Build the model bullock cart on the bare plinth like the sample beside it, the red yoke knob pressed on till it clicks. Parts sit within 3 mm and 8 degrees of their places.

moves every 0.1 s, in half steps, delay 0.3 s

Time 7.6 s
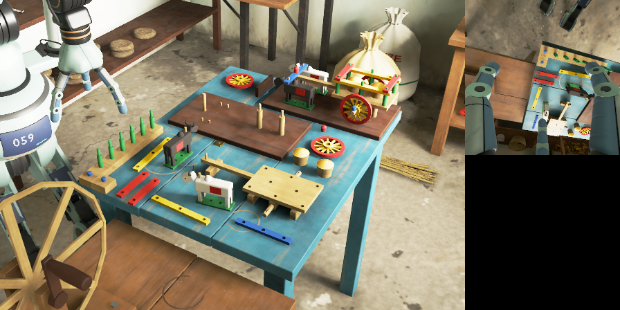C535 R415650513500600500572500569142t500418647i571541647m429541647e359543562

hold
B500501501
B499505503
B498510506
B498515510
B497519513
B497523515
B496527518
B495531521
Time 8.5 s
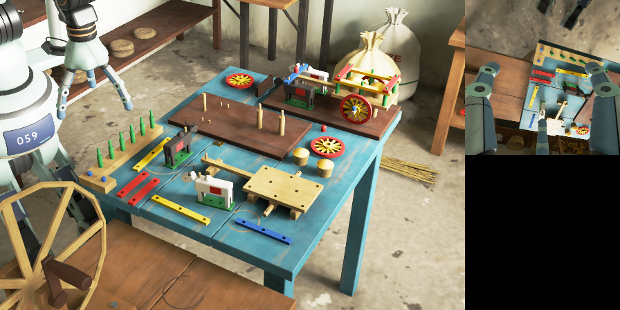C535 R420650519500600500570500571142t500418647i571541647m429541647e363543567

B495533522
B494535523
B494536524
B494537525
B494537525
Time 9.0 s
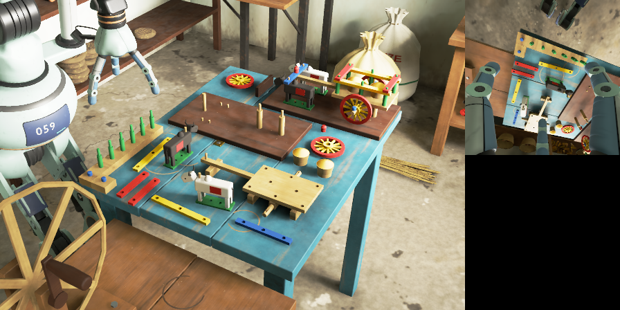C535 R433650537500600500565500576142t500418647i571541647m429541647e374543582

B494536524
B494535523
B495533522
B495531521
B496527518
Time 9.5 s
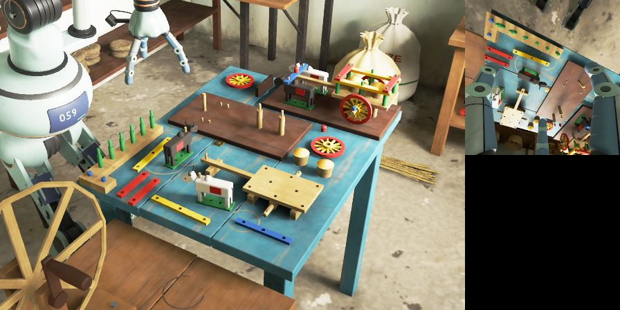C535 R448650562499600500558500582142t500418647i571541647m429541647e385543601

B497524516
B497520513
B497515510
B498511507
B499506504
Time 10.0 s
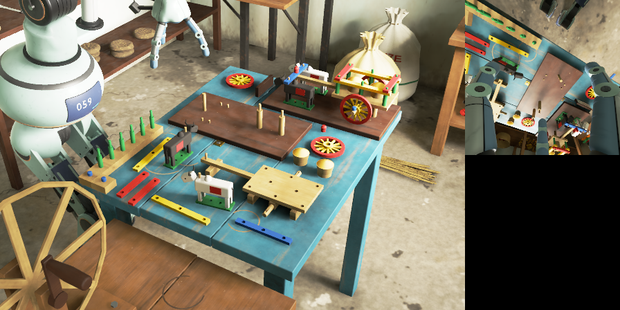C535 R458650582500600500552500586142t500418647i571541647m429541647e391543616

B503502502
B514500500
B529499500
B543500500
B553500500
